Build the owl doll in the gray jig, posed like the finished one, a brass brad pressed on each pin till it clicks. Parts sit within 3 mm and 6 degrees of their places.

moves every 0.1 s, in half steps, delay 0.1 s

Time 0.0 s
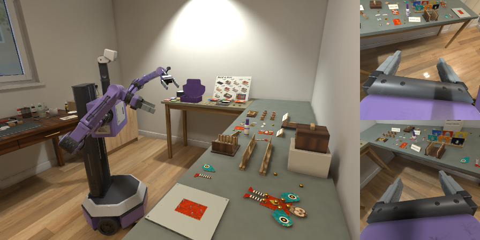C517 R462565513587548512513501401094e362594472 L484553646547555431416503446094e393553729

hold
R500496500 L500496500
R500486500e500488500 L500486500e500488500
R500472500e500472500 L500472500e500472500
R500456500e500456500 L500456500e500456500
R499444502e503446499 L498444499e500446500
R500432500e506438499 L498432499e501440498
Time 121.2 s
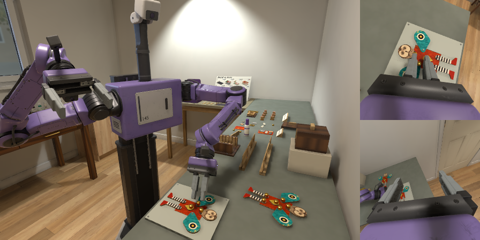C517 R448525356564548441432501427094e353554407 L510610383478574437406500533017e567546485

hold
hold
L500504500
L500510500
L498516499
L499520497
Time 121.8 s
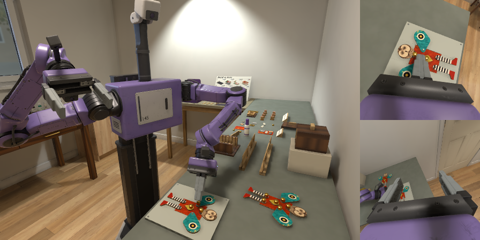C517 R448525356564548441432501427094e353554407 L510610382478574437406500533000e567546485

L499520497
L499522497501500498500
L499524497
L499524497
hold
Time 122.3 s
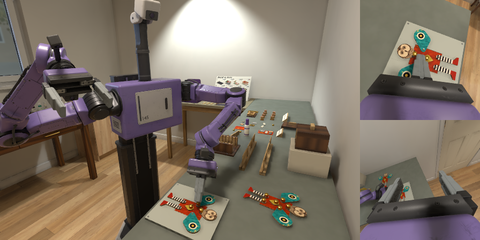C517 R448525357564548441432501427094e353554407 L510611382478573436406501533000e566547485

L499522497
L501512498
L500504500
L500502500
hold
hold
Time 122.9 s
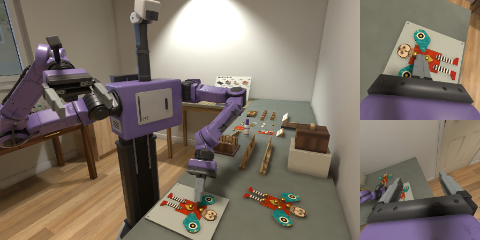C517 R448525356564548441432501427094e353554407 L510611382478574436406500533000e567547485

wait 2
L500492500
L502480501
L504458505
L510440514
L526428541503502499500
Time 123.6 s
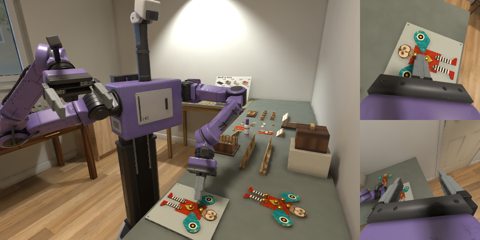C517 R448525356564548441432501427094e353554407 L510609383478574437406500533000e567545485

L544428572507502497535
L561434597509504497500
L568442612509504497500
L570450615511504498500
L571454618512504496500
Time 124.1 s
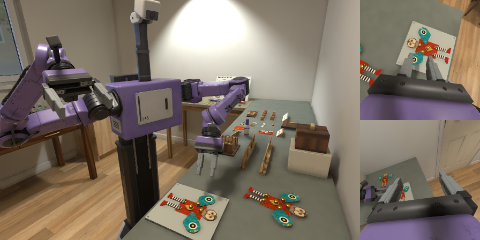C517 R448525356564548441432501427094e353554407 L519594397479577440406501534035e574535500

L570458620512504496500
L569462621512504496500e514494636
L570466623512504496500
L570468623512504496500
L569470624512506496500
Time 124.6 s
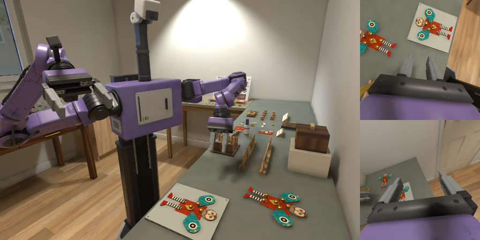C517 R448525356565548441432501427094e353554407 L534585422479582446407500536035e579531528

L568472626512506496500
L567474628512506496500
L567476628512504496500
L567478628512504496500
L565480627513504494500
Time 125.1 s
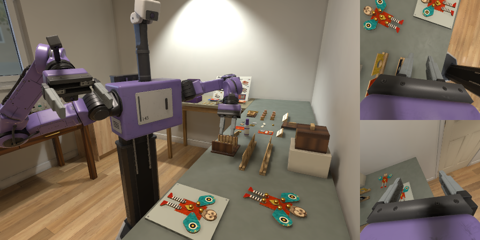C517 R448525356565548441432501427094e353554407 L548579448480586453408501540035e573537557

L564482628513504494500
L564484628513504494500
L565486631512504496500
L565488631512504496500e429542568
L564492633512504496500
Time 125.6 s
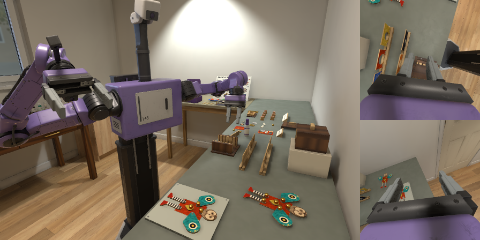C517 R448525356564548441432501427094e353554407 L562575475482590460409501542035e559548577

L563494634513504494500
L563498634513504494500
L562500636513504494500
L562506636513504494500
L560510635513504494500
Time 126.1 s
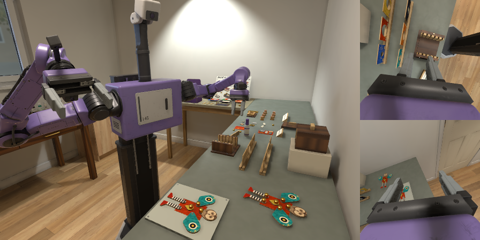C517 R448525356564548441432501427094e353554407 L574574503484593467411501545035e544554588

L558516634513504494500
L558522634512504496500
L557532633512504496500
L555542632510504495500
L550560624512504493500
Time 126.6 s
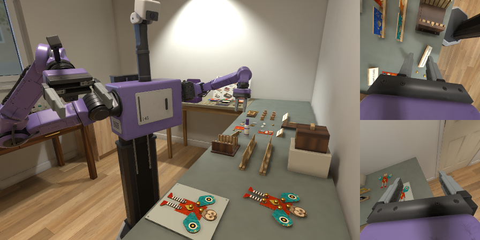C517 R448525356564548441432501427094e353554407 L586577530487596475412500547035e532551594

L545578613510502495500
L534602587509502497500
L524618561507500497500
L513614535
L506596516
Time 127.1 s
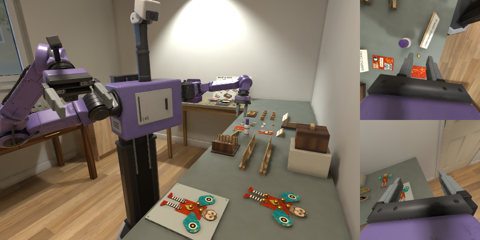C517 R448525356564548441432501427094e353554407 L595594552489597481413500549035e525550596

L501568506
L500544500
L500522500
L500510500
hold
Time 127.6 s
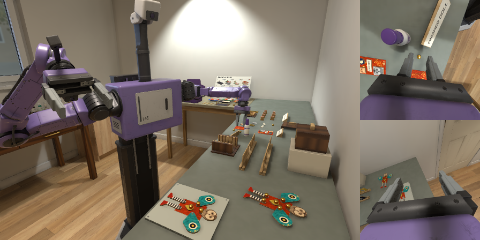C517 R448525356564548441432501427094e353554407 L595609554489598481413500549035e524555596

hold
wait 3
L500510500
L501522498
L501532498
L501536498500502500500
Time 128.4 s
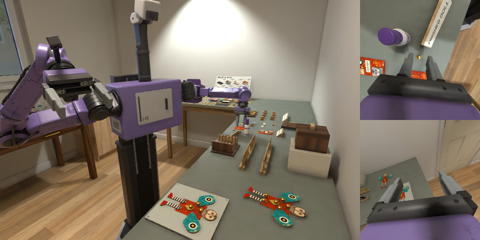C517 R448525356564548441432501427094e353554407 L595610554490598482413500549035e524555596

L500532500
L500528500
L500520500
L500512500
L500506500
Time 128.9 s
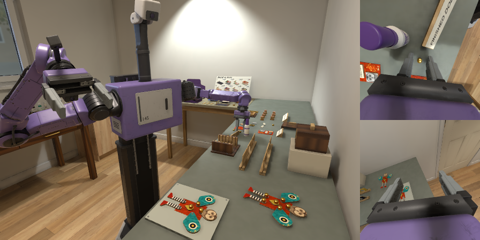C517 R448525356564548441432501427094e353554407 L596617554489598482413500550035e524557596

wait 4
L498500499
hold
hold
hold
L500500500500500500465
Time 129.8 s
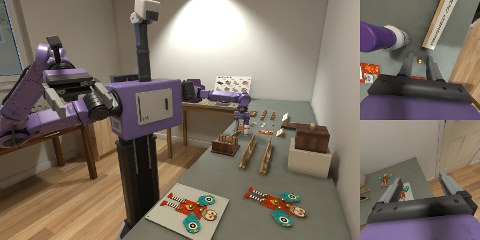C517 R448525356564548441432501427094e353554407 L595618553490598482413500550035e524557596

hold
hold
hold
L500498500
L500490500
L498478499
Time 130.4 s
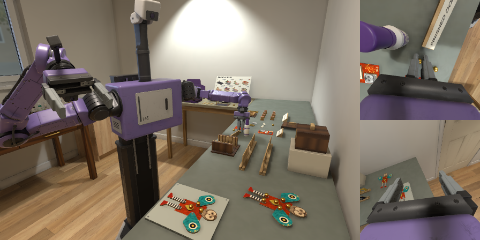C517 R448525356564548441432501427094e353554407 L595618553490598482413500550012e524557596

L498458499
L498438499
L497408493
L494388484
L488376468500498500500
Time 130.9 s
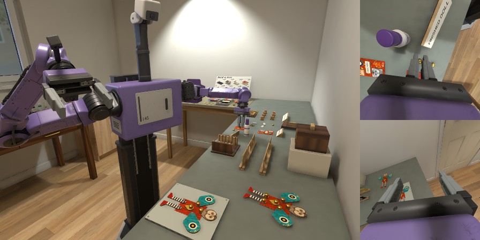C517 R448525356564548441432501427094e353554407 L595608553490598482413500549012e524554596

L481380449
L471392428
L463408411
L455424397499498502500
L454438388
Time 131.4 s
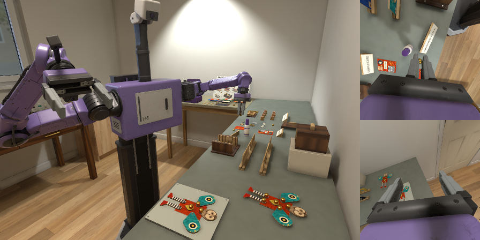C517 R448525356564548441432501427094e353554407 L591584542490598482413500549012e527549596

L451452382499496502500
L449464378500496500500
L447474377
L445482376500496500500
L444490375
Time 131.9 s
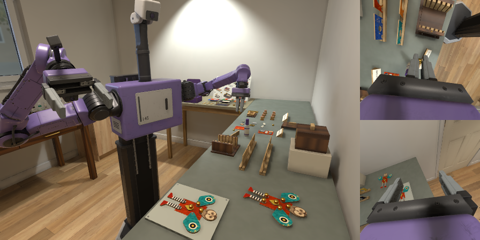C517 R448525356564548441432501427094e353554407 L581574518491598482411500547012e540549591

L444496375497496501500
L442500376
L442504376497496501500
L441508375
L441512375497496501500
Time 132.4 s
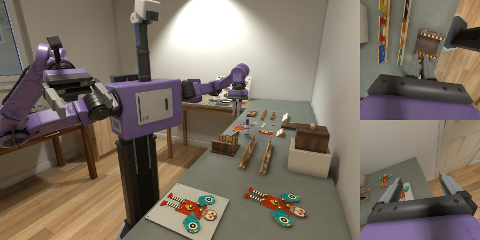C517 R448525356564548441432501427094e353554407 L569572492491598482410500544012e557547579

L440516377497496501500
L440518377
L439522378499496502500
L437524377e551468371
L437526377497496501500
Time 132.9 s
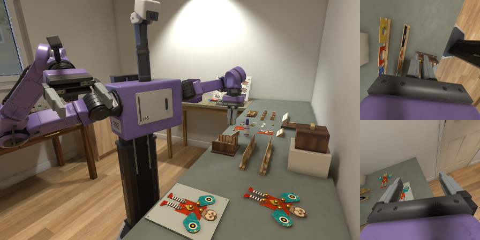C517 R448525356564548441432501427094e353554407 L557576466492598482409500542012e572536557

L437528377
L437530380497496501500
L437532380
L436534382497496501500
L436534382497496501500
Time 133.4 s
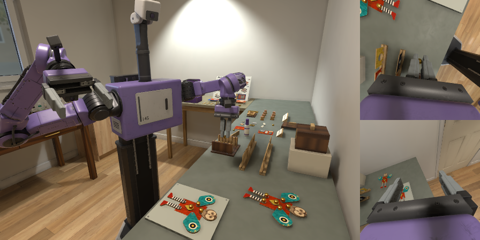C517 R448525356564548441432501427094e353554407 L543581441492598482408500540012e579532528

L436536382
L435538383497496501500
L435542383
L436544386497496501500e452528380
L436546386
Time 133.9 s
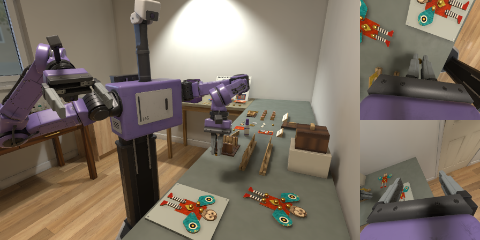C517 R448525356564548441432501427094e353554407 L530589416492598481407500538012e574533500

L436548386497496501500
L435550388
L435552388498496499500
L435556391
L439558396498496499500
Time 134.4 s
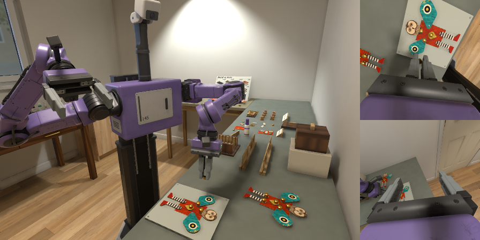C517 R448525356564548441432501427094e353554407 L516599393492598481407499536012e560539477

L448556411
L460550430
L475540455
L487530472
hold
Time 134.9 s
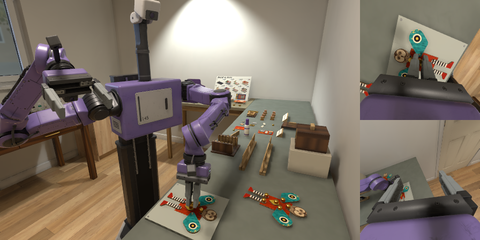C517 R448525356564548441432501427094e353554407 L505609375492598481406499534012e542546462

hold
L503502499
hold
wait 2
L501502498
L501504498
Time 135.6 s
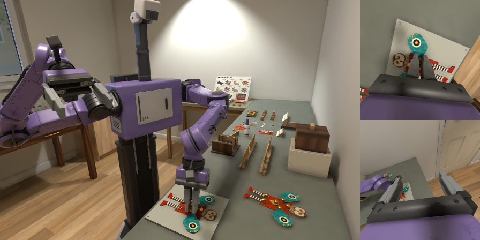C517 R448525356564548441432501427094e353554407 L505612374493598480406500534012e540547462

L501508498
L503508499
L502508501
L502508501
L500508500
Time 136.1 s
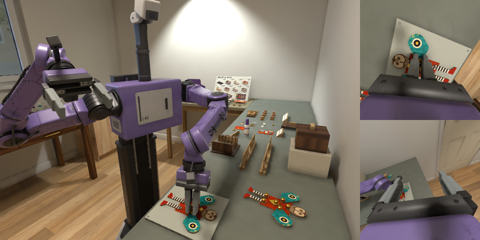C517 R448525356564548441432501427094e353554407 L505613373493598480406500534012e540548461

L500508500
hold
L500504500
hold
hold
L500502500500500500510
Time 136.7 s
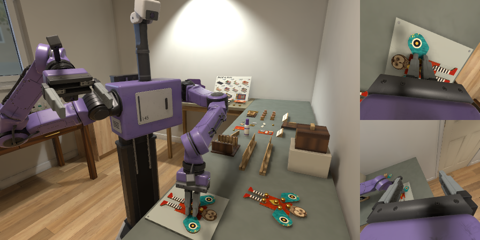C517 R448525356564548441432501427094e353554407 L505614373493598480406500534012e539549461

L500502500500500500507
hold
hold
hold
L500490500
L500484500
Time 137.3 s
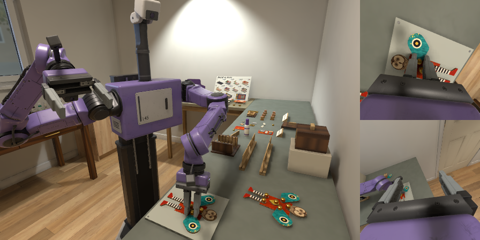C517 R448525356564548441432501427094e353554407 L505615373493598480406500534019e539549461

L500478500
L500482500
L499488494
L496496488
hold
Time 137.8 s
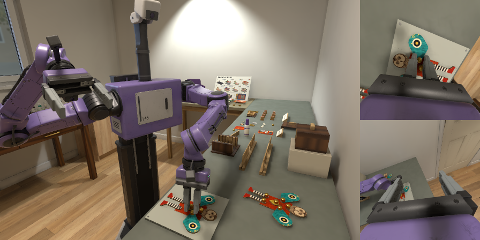C517 R448525356564548441432501427094e353554407 L505611373493598480406500534019e540547461

L497500493
hold
L500500500500500500481
L500500500
hold
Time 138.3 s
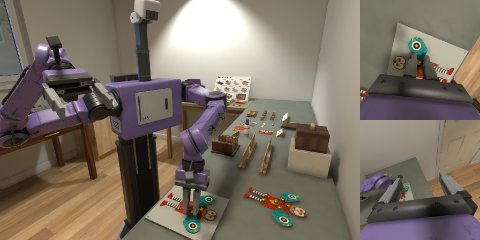C517 R448525356564548441432501427094e353554407 L504611371493598480406500534019e538547460

hold
hold
L500504500
L500510500
L500518500
L500524500
